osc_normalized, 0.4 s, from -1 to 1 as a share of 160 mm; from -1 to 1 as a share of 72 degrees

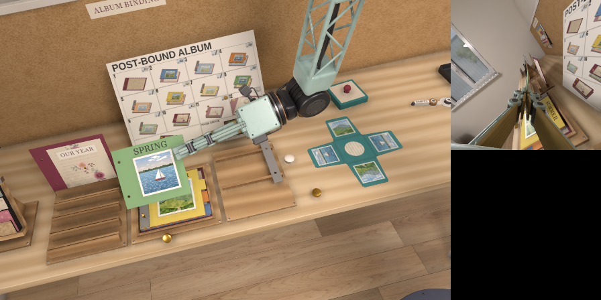R 697 -527 142, 98 10 -20, -7 -71 -70, 1. Base. Camera 634 46 778, -5 -65 -76, -98 19 -11

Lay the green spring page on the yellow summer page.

[-0.083, 0.031, -0.240, 0.432, 0.085, -0.058, 1.00, 0.000, 0.000, 0.000]
